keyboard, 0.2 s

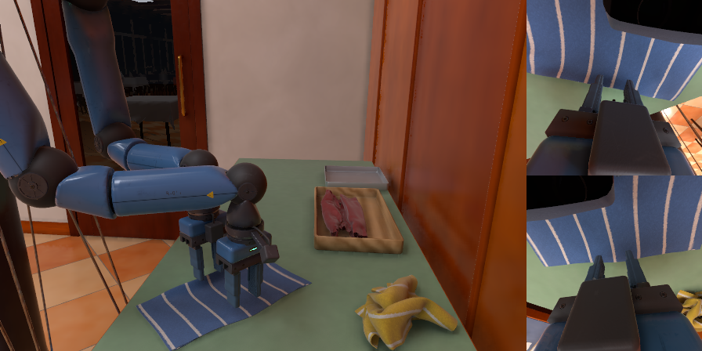R -41 428 635, -3 100 4, 75 0 66, 40. L -120 429 726, 4 100 -4, -76 0 -65, 40. Base. Camera 468, 0 29 96, 100 1 0

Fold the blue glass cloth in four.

R> f12 L> f12 q1 j1
